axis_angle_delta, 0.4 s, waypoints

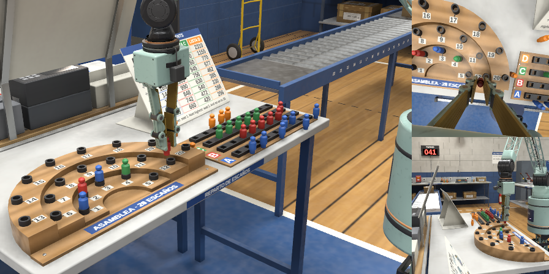R 579 483 954, -1 -2 -100, 0 -100 2, 20. Base. Camera -308 1374 1487, 59 -71 -39, -76 -64 0

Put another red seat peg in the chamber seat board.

position: 0.1 4.7 -3.1; rotation: 0.98 -0.20 0.02 1.3; gripper: 1.1
base: 0.0 0.0 0.0
